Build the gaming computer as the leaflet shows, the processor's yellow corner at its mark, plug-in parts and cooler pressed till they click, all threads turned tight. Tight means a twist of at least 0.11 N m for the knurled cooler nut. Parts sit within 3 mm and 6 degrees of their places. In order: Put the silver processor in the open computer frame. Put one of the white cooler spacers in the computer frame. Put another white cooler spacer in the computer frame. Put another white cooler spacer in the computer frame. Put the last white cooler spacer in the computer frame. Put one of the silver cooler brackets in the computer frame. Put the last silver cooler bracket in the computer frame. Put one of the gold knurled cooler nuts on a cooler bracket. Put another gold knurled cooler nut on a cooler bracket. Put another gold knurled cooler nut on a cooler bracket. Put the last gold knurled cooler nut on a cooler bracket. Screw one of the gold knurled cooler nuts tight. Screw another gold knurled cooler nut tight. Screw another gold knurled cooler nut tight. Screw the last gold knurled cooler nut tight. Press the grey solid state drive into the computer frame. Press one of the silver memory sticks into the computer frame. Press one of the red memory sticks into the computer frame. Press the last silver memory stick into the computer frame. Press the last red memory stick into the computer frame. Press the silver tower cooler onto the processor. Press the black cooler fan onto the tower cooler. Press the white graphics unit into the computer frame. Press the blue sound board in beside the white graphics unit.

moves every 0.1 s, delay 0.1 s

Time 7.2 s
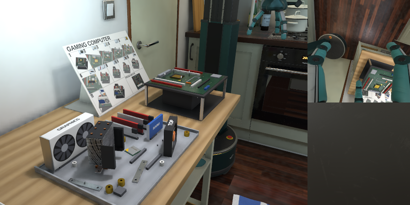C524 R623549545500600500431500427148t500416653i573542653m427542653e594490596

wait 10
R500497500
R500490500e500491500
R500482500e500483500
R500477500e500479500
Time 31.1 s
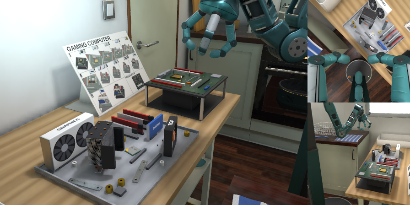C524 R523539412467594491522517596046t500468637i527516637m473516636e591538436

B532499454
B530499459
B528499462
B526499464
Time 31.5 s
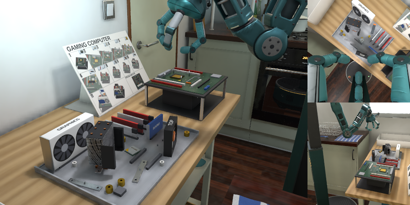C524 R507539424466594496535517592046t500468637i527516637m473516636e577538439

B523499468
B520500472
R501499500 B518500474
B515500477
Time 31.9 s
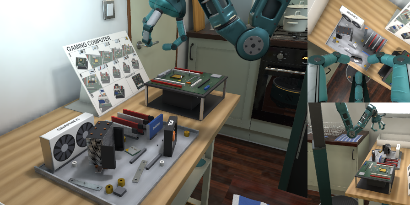C524 R496539434466594499544517588046t500468637i527516637m473516636e567538442

B512500480
B510500484
R501500499 B508500487
B505500491
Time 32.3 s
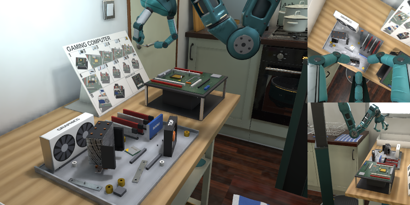C524 R491539440465594501548517586046t500468637i527516637m473516636e561538445

hold
hold
hold
R499506492502491506500t500496504i505503506m495503506 B500500500
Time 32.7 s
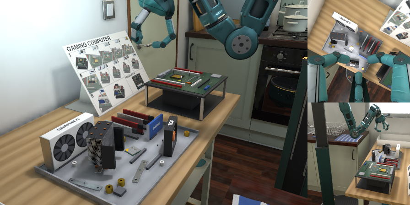C524 R490539441465594501549517585046t500468637i527516637m473516636e560538445

R497514483504482512500t500495507i506503508m494503508
R497519477507474516500
R497519476510469517500
R497519477513466517500
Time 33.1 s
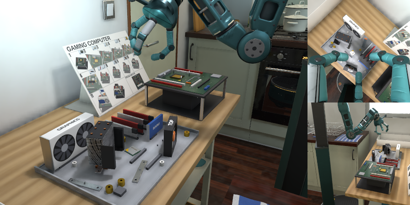C524 R489545433450587496521516597059t500463643i533519644m467519644e568540443

R497518479516466517500
R497516481518467516500
R497516482520467515500t500498500
R497515483522468515500t500498501
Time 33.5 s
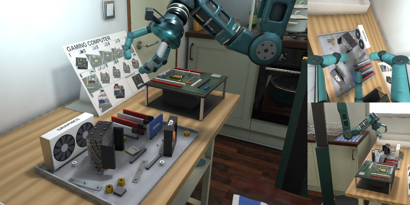C524 R487552425435575488472491596059t500463644i533519645m467519644e575542441

R497515484523469514500
R498515486524470513500
R498515488525471513500
R498516489526471512500
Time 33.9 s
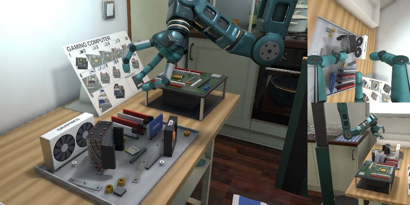C524 R486558418428567481440454565060t500461645i533519645m467519644e575542439

R498516490527471511500
R499516492527471510500
R499516494527471508500
R500515495528471507500
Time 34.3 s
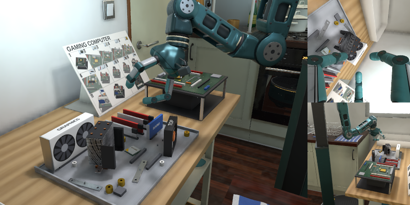C524 R485565414427564476432428514060t500461645i533519645m467519644e575542438

R500514496528471506500
R501514498527470504500
R500514500526469503500
R500512501525469502500
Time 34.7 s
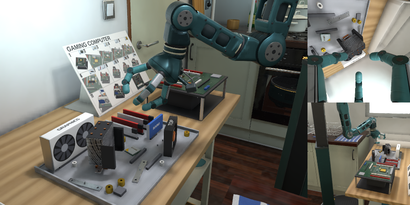C524 R485571413434569471444429457060t500461645i533519645m467519644e574541437

R501512501525468500500
R501511502523467499500
R500511502522465499500
R499511502520464499500
